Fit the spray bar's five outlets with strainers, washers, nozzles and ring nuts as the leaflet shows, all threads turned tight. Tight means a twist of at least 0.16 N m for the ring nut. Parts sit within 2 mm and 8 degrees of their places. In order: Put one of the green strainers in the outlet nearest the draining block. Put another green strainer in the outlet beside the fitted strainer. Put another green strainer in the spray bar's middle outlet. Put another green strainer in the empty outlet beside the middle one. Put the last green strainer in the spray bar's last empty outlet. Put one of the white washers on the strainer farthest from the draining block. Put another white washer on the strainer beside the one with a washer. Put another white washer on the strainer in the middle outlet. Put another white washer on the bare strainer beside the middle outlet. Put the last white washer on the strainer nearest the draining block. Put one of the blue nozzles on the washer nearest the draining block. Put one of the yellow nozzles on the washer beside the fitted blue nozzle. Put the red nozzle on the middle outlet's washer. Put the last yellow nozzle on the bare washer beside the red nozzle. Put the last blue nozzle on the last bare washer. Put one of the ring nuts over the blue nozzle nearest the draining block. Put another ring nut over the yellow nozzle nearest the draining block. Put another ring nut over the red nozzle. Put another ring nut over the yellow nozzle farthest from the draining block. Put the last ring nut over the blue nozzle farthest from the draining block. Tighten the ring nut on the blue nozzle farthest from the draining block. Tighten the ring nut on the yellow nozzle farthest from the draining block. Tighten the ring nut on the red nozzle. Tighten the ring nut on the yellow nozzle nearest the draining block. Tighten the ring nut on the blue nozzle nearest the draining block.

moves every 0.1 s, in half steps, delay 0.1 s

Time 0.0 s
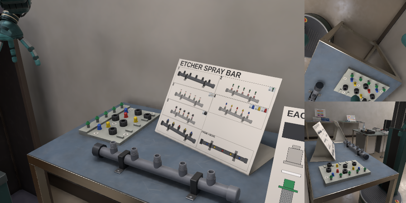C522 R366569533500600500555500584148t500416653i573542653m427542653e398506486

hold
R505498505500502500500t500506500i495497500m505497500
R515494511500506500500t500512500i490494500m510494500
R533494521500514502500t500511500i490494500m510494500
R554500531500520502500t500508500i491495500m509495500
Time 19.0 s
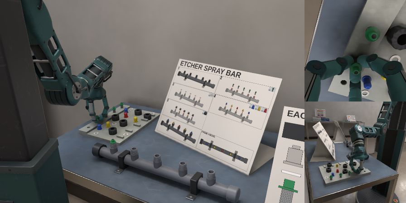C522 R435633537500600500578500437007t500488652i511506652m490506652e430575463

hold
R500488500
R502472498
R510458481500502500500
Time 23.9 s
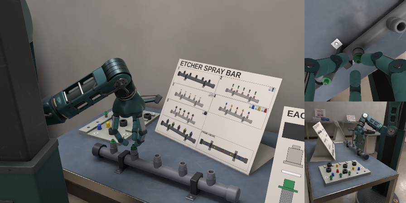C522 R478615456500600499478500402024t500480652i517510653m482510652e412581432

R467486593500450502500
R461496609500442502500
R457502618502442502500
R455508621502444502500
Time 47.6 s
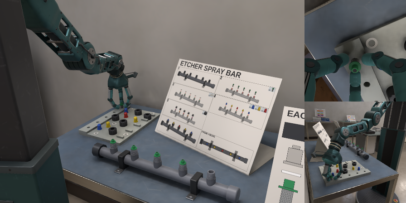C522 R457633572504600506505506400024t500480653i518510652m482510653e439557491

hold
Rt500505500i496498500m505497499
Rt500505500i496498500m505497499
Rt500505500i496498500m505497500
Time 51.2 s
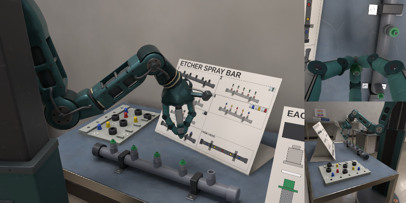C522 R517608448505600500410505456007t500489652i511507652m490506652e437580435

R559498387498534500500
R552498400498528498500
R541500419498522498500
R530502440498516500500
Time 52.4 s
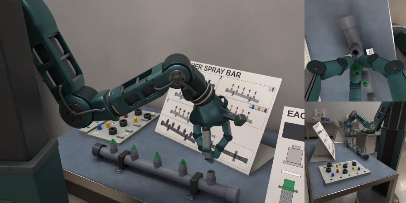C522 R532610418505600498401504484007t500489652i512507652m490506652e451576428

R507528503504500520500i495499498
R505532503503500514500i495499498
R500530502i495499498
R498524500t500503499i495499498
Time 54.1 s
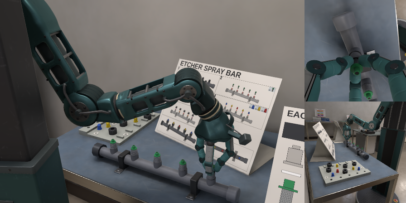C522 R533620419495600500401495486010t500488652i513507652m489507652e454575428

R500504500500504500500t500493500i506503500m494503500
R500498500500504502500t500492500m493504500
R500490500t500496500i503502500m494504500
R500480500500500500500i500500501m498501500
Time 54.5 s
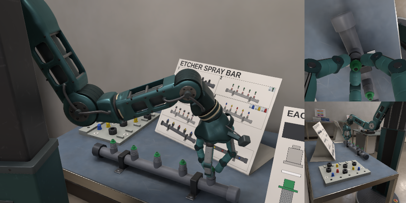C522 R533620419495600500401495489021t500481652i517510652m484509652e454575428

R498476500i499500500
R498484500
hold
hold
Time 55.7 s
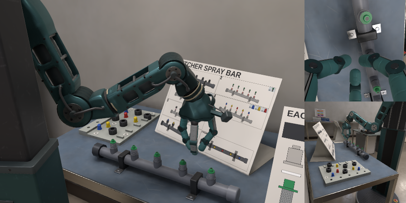C522 R524613434496600499403496477016t500484652i513508652m485509652e447578433

R437502614502464500500t500504499i495497498m505497498
R438502616502462500500t500500501i501501501m500500501
R438504616502460500500t500501500i499500500m501500500
R438506616502460500500t500498501i503502502m498501502
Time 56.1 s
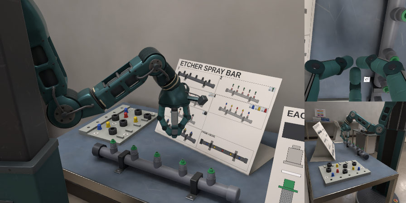C522 R509613461497600498414496450007t500488652i509505651m489506651e437580437

R442506615502460500500
R442506617502460502500
R444508619502462502500
R445510621502464500500
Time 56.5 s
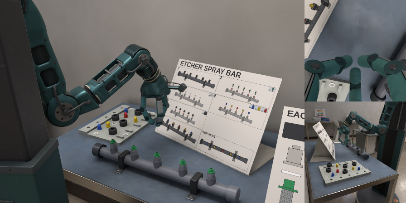C522 R496614486498600497432497426012t500486652i512507653m487507653e434580441

R449510622504466499500
R456510623504468499500
R467514626504472499500
R480518630504476499500
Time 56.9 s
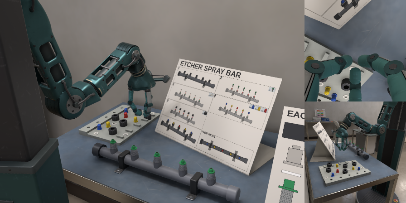C522 R484616511500600498454498411012t500486653i512507653m487507653e436578450

R502522629504484499500
R521526624504490499500
R534528609
R543528591506502499500
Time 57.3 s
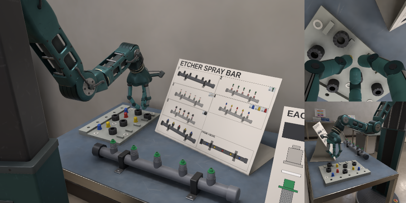C522 R483621538501600498466499406012t500486653i512507653m487507653e443571467

R542526569
R535522548
R523518528503502497500
R513516511
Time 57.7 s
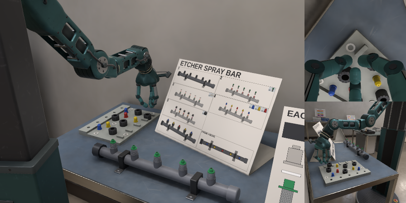C522 R491627554501600500465500406012t500486653i512507653m487507653e451560482

hold
hold
hold
hold
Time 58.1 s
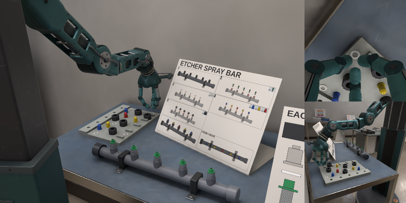C522 R492629556502600501465501406012t500486653i512507653m487507653e452558483

R500514502
R500528500
R500530500
R500526500
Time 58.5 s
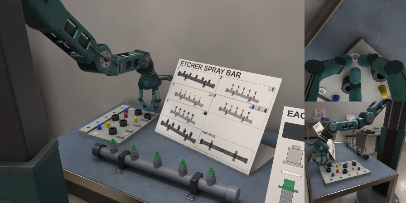C522 R492631556502600501465502407012t500486653i512507653m487507653e452557484

R500518500
R500510500
hold
hold
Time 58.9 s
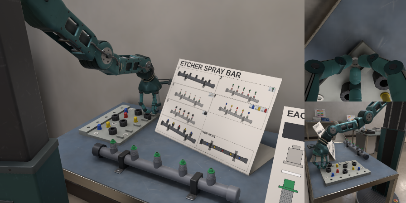C522 R492636556502600501465502407012t500486653i512507653m487507652e453555486

R500506500t500503500i497498500m502499500
Rt500505500i495497500m504498500
Rt500505500
Rt500505500i494497500m505497500
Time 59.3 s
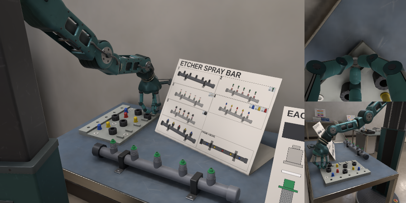C522 R492636556502600501465502407009t500488653i511506653m488507653e453555486

Rt500505500i495497500m505497500
Rt500500499i498499499m506497499
Rt500503498i497498498m503498498
Rt500506497i492496496m507496496
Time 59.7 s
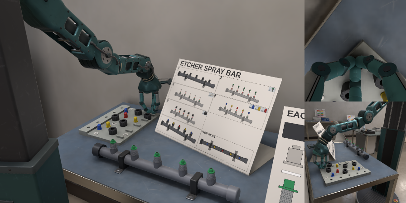C522 R492636556502600501465502407003t500491653i508504654m490506654e453555486

R502508498t500508497i490494495m509495495
R502504498
R502500498i490494494
R500492498
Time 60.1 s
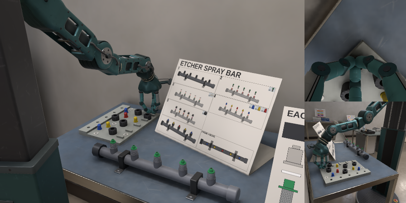C522 R492636556502600501465502407002t500491653i507504654m490506654e453556486

R500480500
R500472500
R500470498
R498482498
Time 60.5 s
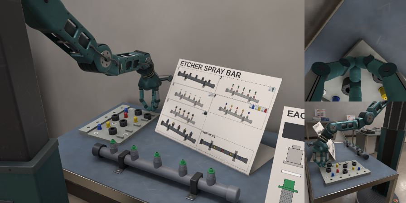C522 R492631556502600501465502407002t500491653i507504654m490506654e452558484

R500494500
hold
hold
hold
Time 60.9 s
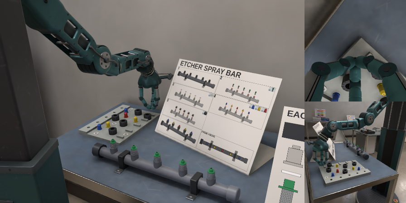C522 R492630556502600501465502407002t500491653i507504654m490506654e452558483

R495490495
R489480486
R478476466498498500500
R468472448498496500500
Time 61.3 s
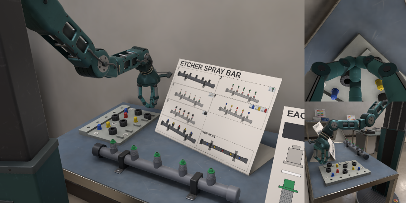C522 R491627554502600501465502406002t500491653i507504654m490506654e450561481

R461468425500496502500
R461466406
R471470390498502502500
R485472378497508503500
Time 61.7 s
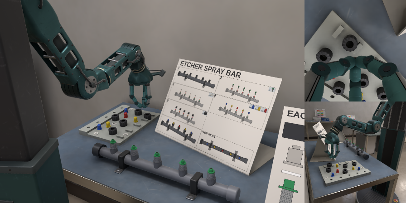C522 R483620536502600502467502406002t500491653i507504654m490506654e442572466

R507476374497516503500
R523480374498522500500
R538484375498526500500
R546488377496530501500
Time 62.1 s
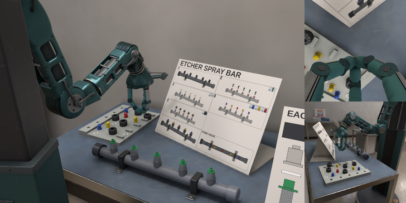C522 R485615510501600502455502411002t500491653i507504654m490506654e435579449

R553488378497536503500
R557490379498538500500
R559490380498538500500
R560490382498540500500
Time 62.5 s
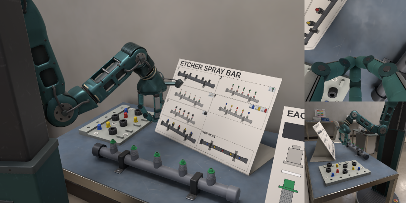C522 R497612484501600501433501425002t500491653i507504654m490506654e432580440

R562490382498540500500
R564492383498540500500
R564492383498538500500
R564492383498538500500
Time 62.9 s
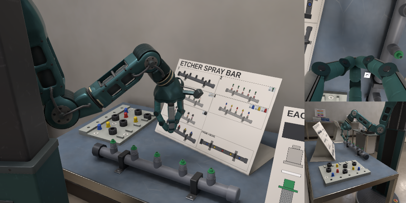C522 R510610459500600501415500448002t500491653i507504654m490506654e436580437

R564492381498536498500
R564494383498534498500
R559496395498528500500
R551496407498524500500
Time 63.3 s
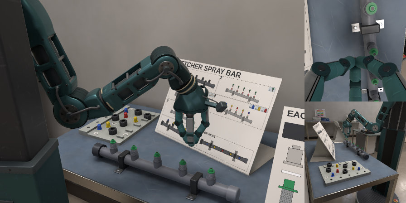C522 R523608434500600501404500471002t500491653i507504654m490506654e445578433

R541498425498518498500
R531500444498514498500
R519506467
R509510484
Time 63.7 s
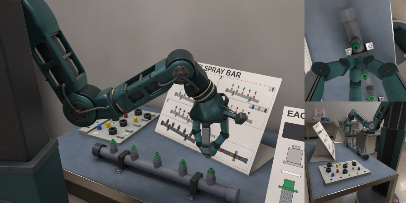C522 R532608420500600500401500483002t500491653i507504654m490506654e454575428

hold
R500502500500502500500
R500500500
hold
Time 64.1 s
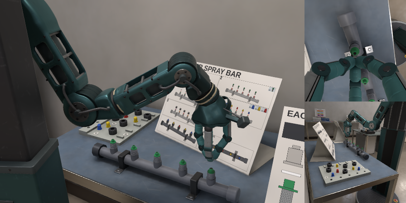C522 R532610419500600500401500484002t500491653i507504654m490506654e454575427

R500502500
R502514498
R502526498
R500526498
R500522498
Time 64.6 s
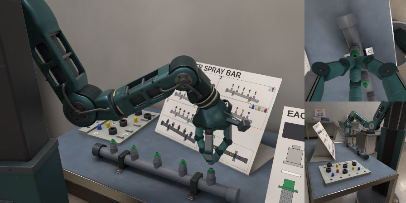C522 R533612418499600500401499484002t500491653i507504654m490506654e454575427

R500516500
R500510500
R498508500
R498508500
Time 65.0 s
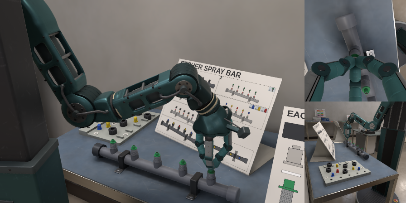C522 R533616418500600500401500484002t500491653i507504654m490506654e453575427

hold
hold
hold
R500500500500502500500t500506497i492495495m508495495
R500500500500504500500t500502498i497498497m504498497
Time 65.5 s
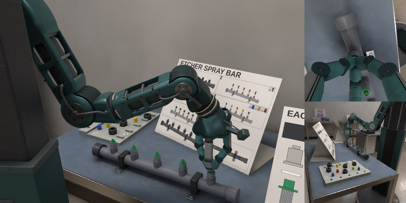C522 R532617418500600500401500484002t500491653i507504654m490506654e452575427

R500500500500504500500t500496499i503502498m499500498
R500498500500504498500t500494499i505503499m498501499
R500492500t500494500i505503500m497502500
R500484500t500497500
